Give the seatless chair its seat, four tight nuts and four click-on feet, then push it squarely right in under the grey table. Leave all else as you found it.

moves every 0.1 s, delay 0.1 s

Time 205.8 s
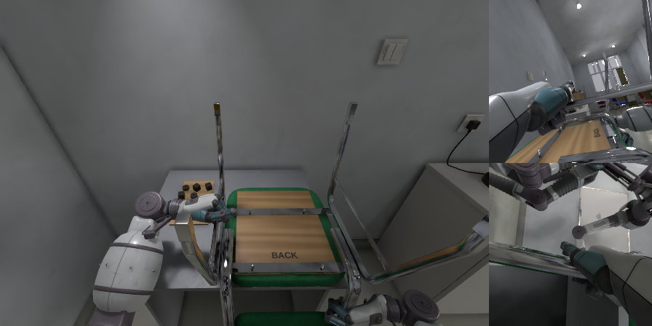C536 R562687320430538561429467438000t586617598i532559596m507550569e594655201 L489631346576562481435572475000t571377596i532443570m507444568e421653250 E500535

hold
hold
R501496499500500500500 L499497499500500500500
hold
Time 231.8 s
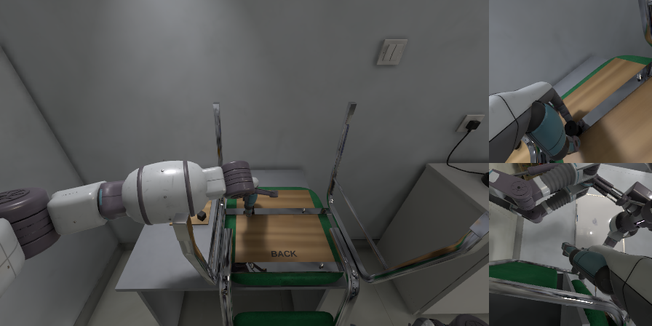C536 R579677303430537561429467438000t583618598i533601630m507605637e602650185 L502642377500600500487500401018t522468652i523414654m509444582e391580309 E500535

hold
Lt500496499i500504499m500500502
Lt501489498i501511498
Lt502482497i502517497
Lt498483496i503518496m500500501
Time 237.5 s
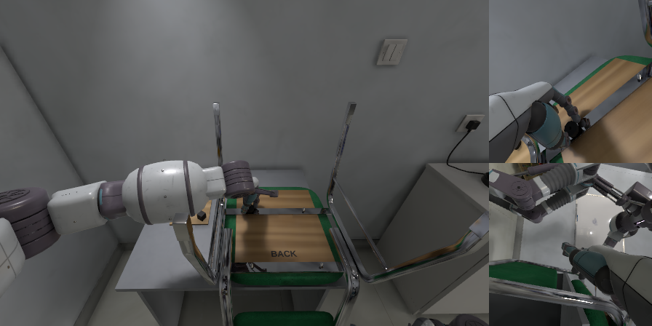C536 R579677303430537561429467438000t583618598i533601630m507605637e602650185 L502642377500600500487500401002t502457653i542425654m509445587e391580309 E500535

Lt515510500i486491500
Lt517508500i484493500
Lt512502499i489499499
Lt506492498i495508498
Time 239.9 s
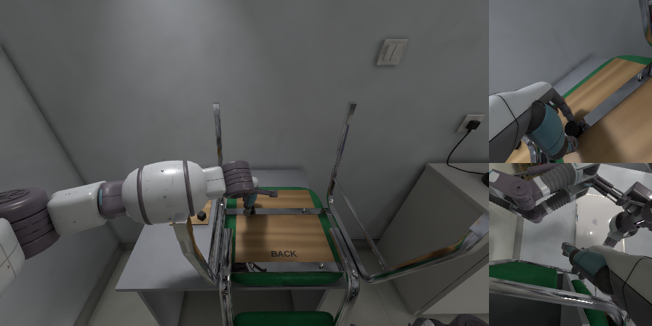C536 R579677303430537561429467438000t583618598i533601630m507605637e602650185 L502642377500600500487500401017t519467652i526415654m509445587e391580309 E500535

Lt503482496i502517496
Lt498484497i502517496
Lt498484496i503517495
Lt497484496i504517495
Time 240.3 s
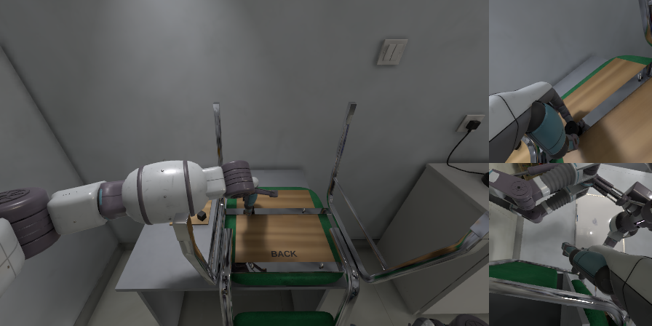C536 R579677303430537561429467438000t583618598i533601630m507605637e602650185 L502642377500600500487500401011t521463652i524418654m509445587e391580309 E500535

Lt497483496i505518495
Lt497481496i505519495
Lt498480496i505519495
Lt499479497i503520495
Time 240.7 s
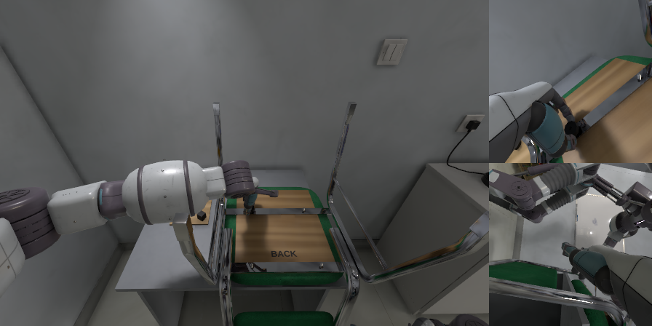C536 R579677303430537561429467438000t583618598i533601630m507605637e602650185 L502641377500600500487500401010t515462652i529419654m509445587e391580309 E500535

Lt501479497i501520495
hold
Lt497497499i503503499
Lt496501500i504500499
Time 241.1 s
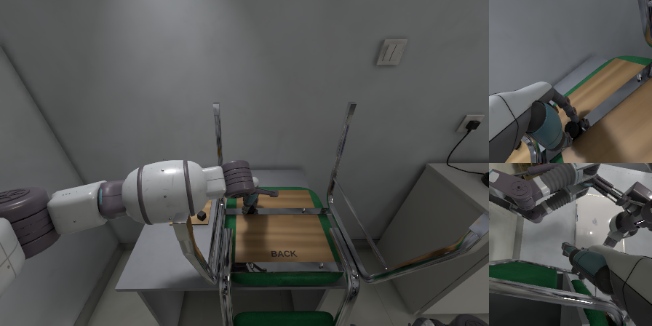C536 R579677303430537561429467438000t583618598i533601630m507605637e602650185 L502641377500600500487500401002t506457653i538425655m509445587e391580309 E500535

Li504499499
Lt502505500i499496500
Lt509509500i491492500
Lt516510500i485491500
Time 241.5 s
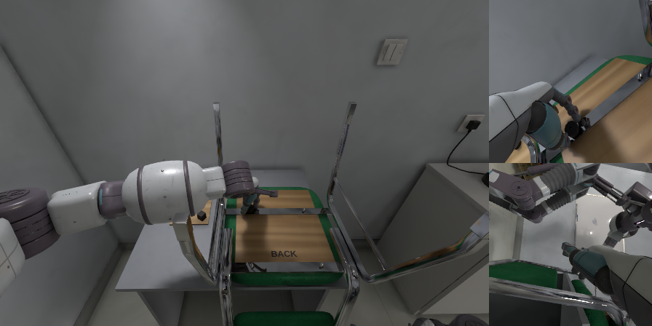C536 R579677303430537561429467438000t583618598i533601630m507605637e602650185 L502642377500600500487500401004t503458653i542423654m509445587e391580309 E500535

Lt516507500i484494500
Lt510499499i490501499
Lt505490498i496510498
Lt503483496i501517496
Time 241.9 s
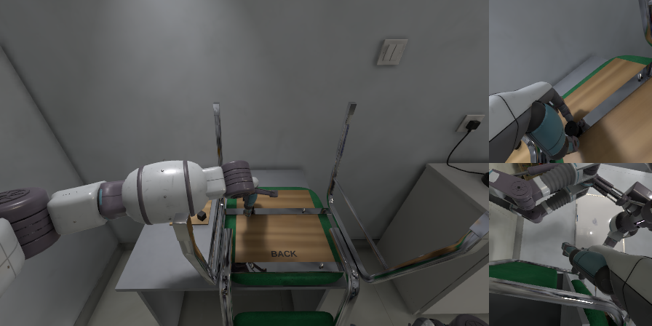C536 R579677303430537561429467438000t583618598i533601630m507605637e602650185 L502642377500600500487500401017t521467653i524415654m509445587e391580309 E500535

Lt499483496i503518496
hold
Lt498483496i504518496
Lt497483496i505518495
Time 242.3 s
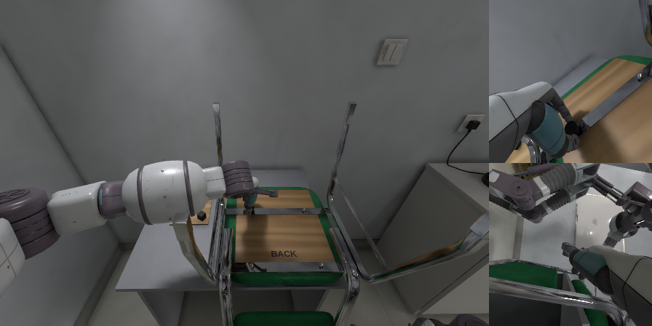C536 R579677303430537561429467438000t583618598i533601630m507605637e602650185 L502642377500600500487500401012t521464652i524418654m509445587e391580309 E500535

Lt496481496i505519495
Lt497480496i505519495
Lt498479496i503520494
Lt501479496i502520494
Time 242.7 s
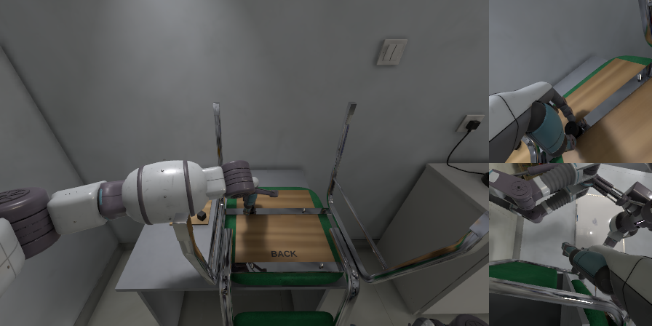C536 R579677303430537561429467438000t583618598i533601630m507605637e602650185 L502641377500600500487500401010t513462653i532420655m509445587e391580309 E500535

Lt503480497i499520495
Lt498497501i503504500
Lt497501501i503500500
Lt497502500i504498499
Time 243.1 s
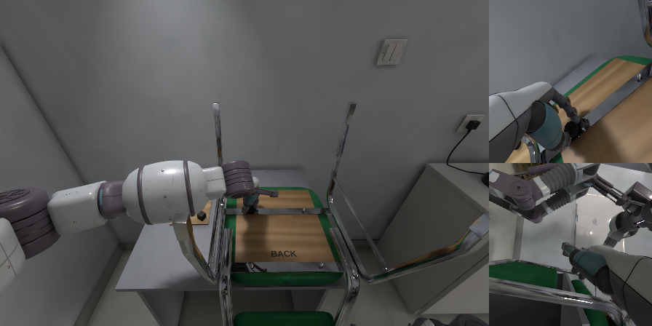C536 R579677303430537561429467438000t583618598i533601630m507605637e602650185 L503641377500600500487500401000t504456652i539426655m509445587e391580309 E500535

Lt499504499i501497499
Lt506508500i495493500
Lt514510500i487491500
Lt517508500i483492500
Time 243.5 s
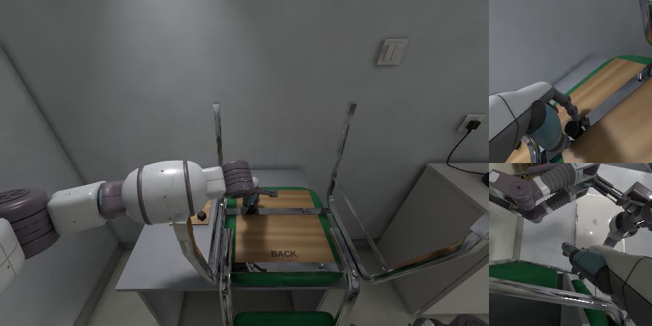C536 R579677303430537561429467438000t583618598i533601630m507605637e602650185 L502642377500600500487500401007t504460652i541422654m509445587e391580309 E500535

Lt513503500i487498500
Lt507494499i494507499
Lt504485497i500515497
Lt502482496i502518496
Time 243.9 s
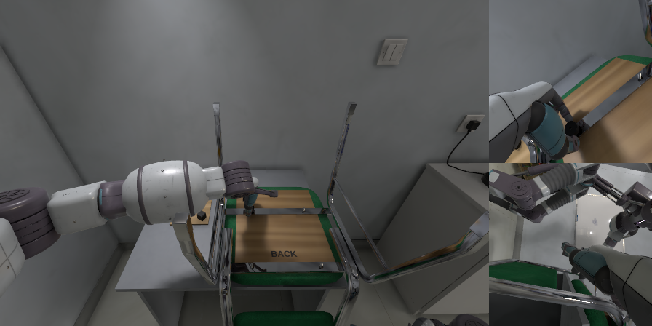C536 R579677303430537561429467438000t583618598i533601630m507605637e602650185 L502642377500600500487500401015t521466652i523417654m509445587e391580309 E500535

Lt498484496i503517496
Li504517496
Lt497483495i505517495
Lt498482496i505518495
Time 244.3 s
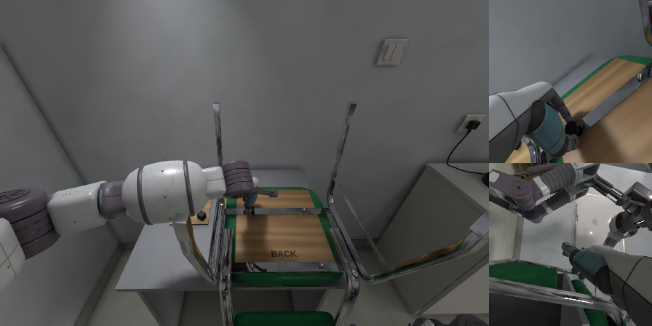C536 R579677303430537561429467438000t583618598i533601630m507605637e602650185 L502642377500600500487500401011t519463652i525419654m509445587e391580309 E500535

Lt498481496i504518495
Lt499480497i503519495
Lt500480497i502519495
Lt502480497i501519495
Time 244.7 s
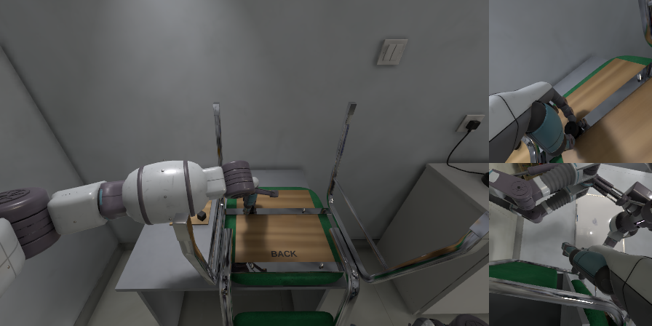C536 R579677303430537561429467438000t583618598i533601630m507605637e602650185 L502642377500600500487500401007t511460652i533421655m509445587e391580309 E500535

Li499518495
Lt497499500i504502500
Lt495502500i504498499
Lt497503500i503497499
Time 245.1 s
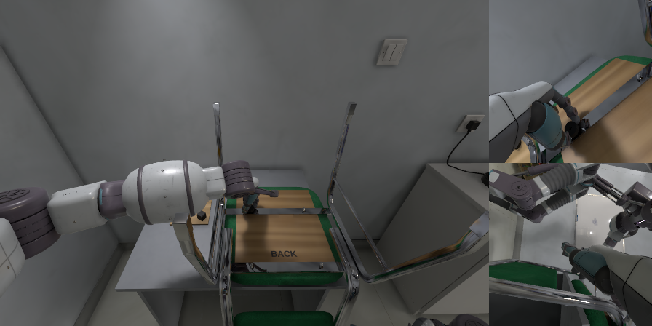C536 R579677303430537561429467438000t583618598i533601630m507605637e602650185 L502641377500600500487500401000t505455652i539426655m509445587e391580309 E500535

L500501500t502506500i497494500
Lt511510500i490491500
Lt517510500i484491500
Lt516506500i486496500
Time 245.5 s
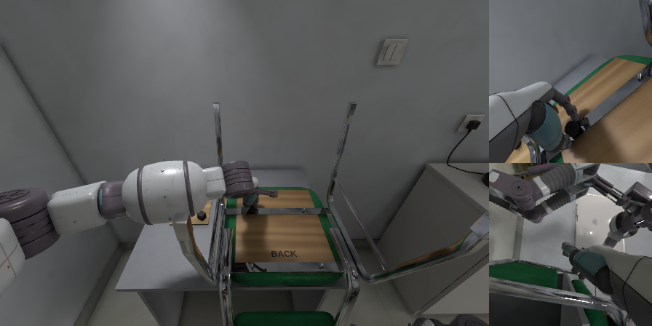C536 R579677303430537561429467438000t583618598i533601630m507605637e602650185 L502642377500600500487500401009t506462653i538420654m509445587e391580309 E500535

Lt510498499i492503499
Lt505488498i498512498
Lt502482496i501517496
L500500500t498484496i502517496
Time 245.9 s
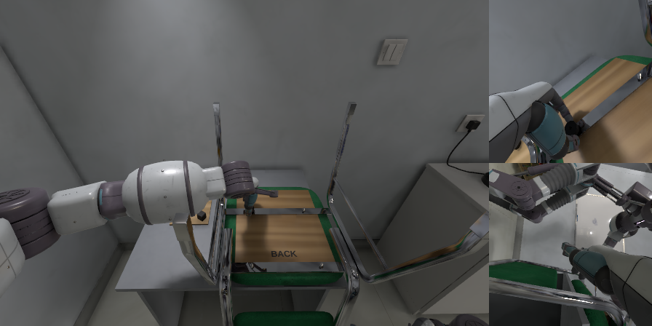C536 R579677303430537561429467438000t583618598i533601630m507605637e602650185 L502642377500600500487500401013t522464652i524418654m509445587e391580309 E500535

Li503517496
Lt497484496i504517496
Lt497483496i505518495
Lt497481496i505518495
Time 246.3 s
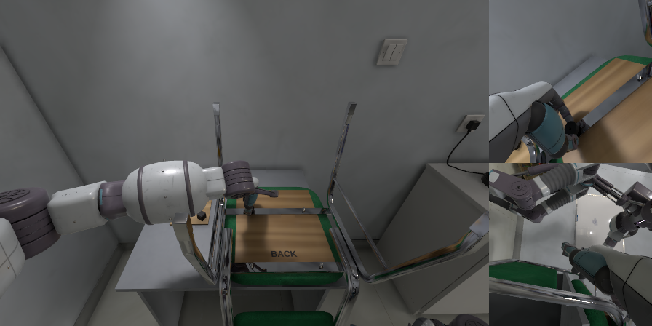C536 R579677303430537561429467438000t583618598i533601630m507605637e602650185 L502642377500600500487500401011t519463652i525419654m509445587e391580309 E500535

Lt497480496i504519495
Lt499479496i503519494
Lt501479497i501520495
hold
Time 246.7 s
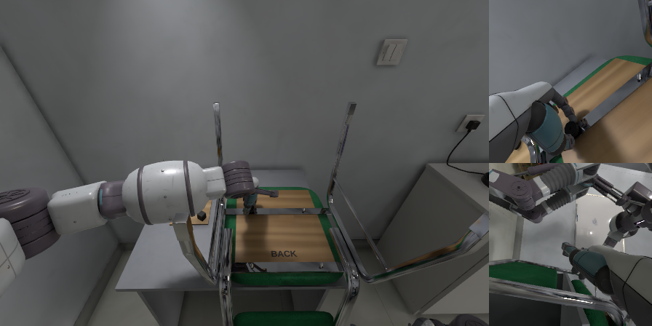C536 R579677303430537561429467438000t583618598i533601630m507605637e602650185 L502642377500600500487500401007t510460653i535422655m509445587e391580309 E500535

Lt497496500i503503500
Lt496499499i504500499
Lt496501499i504499499
Lt500503500i500496500
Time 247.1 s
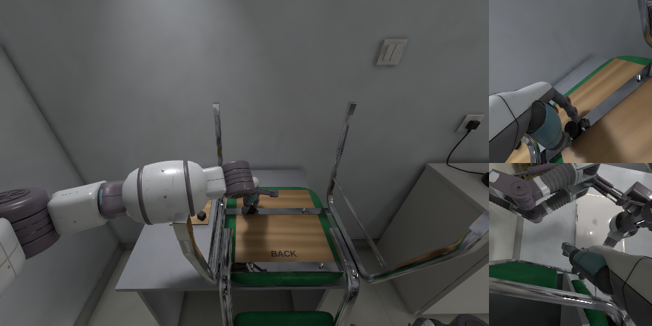C536 R579677303430537561429467438000t583618598i533601630m507605637e602650186 L503641377500600500487500401002t505457653i540425655m509445587e391580309 E500535

Lt507508500i492492500
Lt515510500i486491500
Lt517508500i484493500
Lt512502500i489499500
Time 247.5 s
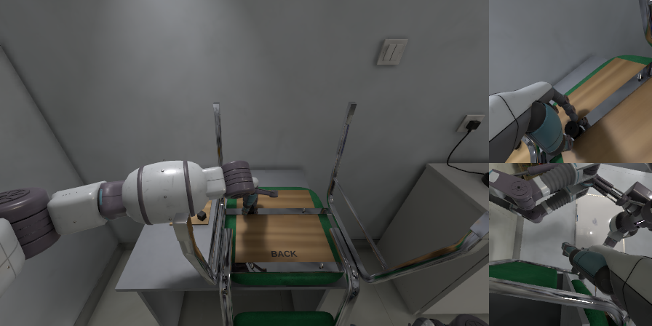C536 R579677303430537561429467438000t583618598i533601630m507605637e602650185 L502642377500600500487500401012t510464652i534418654m509445587e391580309 E500535

Lt506492498i495509498
Lt503484497i500516497
Lt502482496i502518496
Lt498483496i503518496
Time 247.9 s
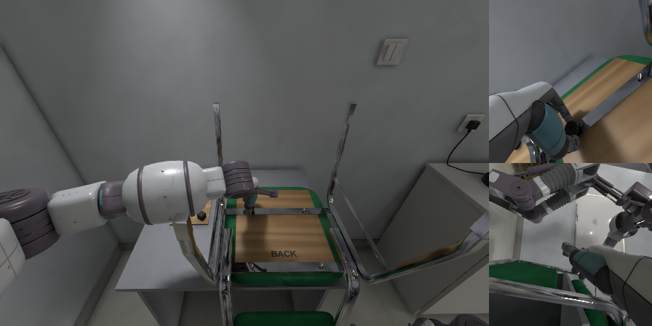C536 R579677303430537561429467438000t583618598i533601630m507605637e602650185 L502642377500600500487500401013t522465652i523417654m509445587e391580309 E500535

Lt497483496i504518495
Lt497482496i505519495
Lt497481495i506519494
Lt497480495i505520494
